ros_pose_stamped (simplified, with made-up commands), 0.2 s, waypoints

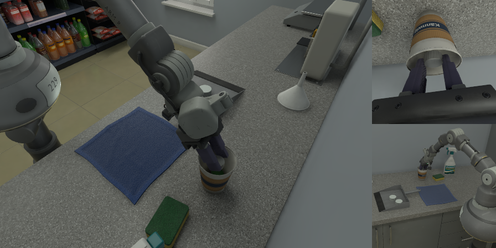R 634 -393 1023, 41 -32 -85, 60 80 0, 32. Camera 520 -688 1440, 10 71 -70, 99 -14 0
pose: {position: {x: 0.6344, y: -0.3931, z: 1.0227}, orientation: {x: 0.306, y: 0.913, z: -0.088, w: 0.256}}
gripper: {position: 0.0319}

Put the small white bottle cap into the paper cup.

pose: {position: {x: 0.6358, y: -0.3938, z: 1.0149}, orientation: {x: 0.307, y: 0.913, z: -0.088, w: 0.256}}
gripper: {position: 0.0469}
